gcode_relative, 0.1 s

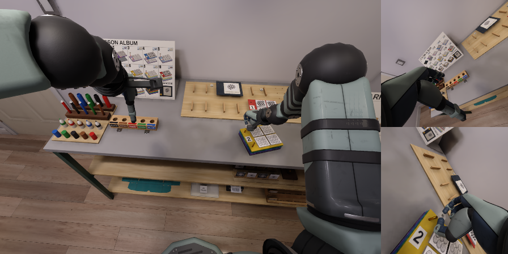R 547 -368 871, 0 0 -100, 100 1 0, 6, tips 14 25 90, 15 51 91, 6 36 55, -8 32 49. L 476 60 1152, 0 0 -100, -100 0 0, 81, tips 13 10 103, 18 -89 104, 3 -89 105, -11 -90 102. Base. Camera 129 -18 1457, 62 -13 -77, -21 -98 0

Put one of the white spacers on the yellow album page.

T1 G91 G1 X0.1 Y0.9 Z-2.0 A0.0 B0.0 C0.0 S1.6
T2 G91 G1 X-0.2 Y0.4 Z0.0
